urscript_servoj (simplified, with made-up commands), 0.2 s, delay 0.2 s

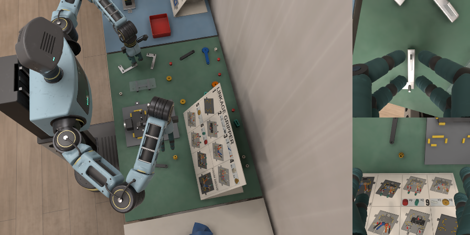R joints 84 56 -58 116 -81 115 151, 403 -223 281, 0 0 -100, 0 100 0, 112, tips 19 -66 131, 19 66 131, -19 66 131, -19 -66 131. L joints 89 80 -108 138 -105 78 -8, 319 263 68, 0 0 -100, 39 -92 0, 14, tips 19 15 130, 19 -14 130, -19 -13 130, -19 14 130. Torso joints 704. Base. Camera 396 -600 1371, 5 36 -93, 98 -18 -2
right: servoj([1.4596, 0.9715, -1.0180, 2.0245, -1.4178, 2.0117, 2.6399])
right: rq_move(0)
right: set_thumb([0.019, -0.066, 0.131])
right: set_index([0.019, 0.066, 0.131])
right: set_middle([-0.019, 0.066, 0.131])
right: set_ring([-0.019, -0.066, 0.131])
left: servoj([1.5455, 1.4016, -1.8825, 2.4080, -1.8318, 1.3535, -0.1368])
left: rq_move(224)
left: set_thumb([0.019, 0.015, 0.130])
left: set_index([0.019, -0.014, 0.130])
left: set_middle([-0.019, -0.013, 0.130])
left: set_ring([-0.019, 0.014, 0.130])
set_torso([0.704])
set_base([0.000, 0.000, 0.0000])

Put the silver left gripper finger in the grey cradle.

left: servoj([1.4859, 1.3707, -1.9181, 2.3705, -1.9050, 1.2913, -0.1216])
left: rq_move(221)
left: set_thumb([0.019, 0.015, 0.131])
left: set_index([0.019, -0.016, 0.131])
left: set_middle([-0.019, -0.016, 0.131])
left: set_ring([-0.019, 0.016, 0.131])
set_base([0.000, 0.000, 0.0001])
